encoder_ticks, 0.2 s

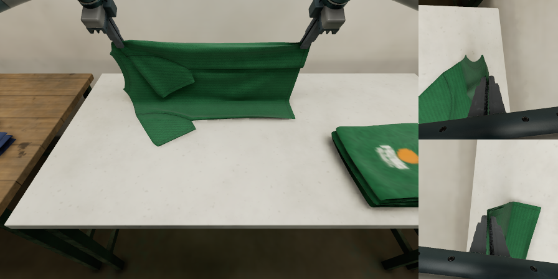R joints 105 39 -95 73 -97 74 -54, 836 -321 259, 48 0 -87, -87 1 -48, 7. L joints 105 37 -95 73 83 -74 -53, 839 302 260, 49 0 -87, 87 -1 49, 4. Torso joints 636. Base. Head 0 48. Camera 136 0 559, 67 0 -75, 0 -100 0
3239,2491,972,2884,940,2887,1438,7,3243,2471,964,2882,2988,1211,1449,4,636,0,0,2048,2048,2594

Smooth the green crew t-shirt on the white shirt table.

3233,2529,968,2965,917,2874,1480,6,3237,2506,961,2959,2968,1218,1496,0,636,0,0,2048,2048,2594
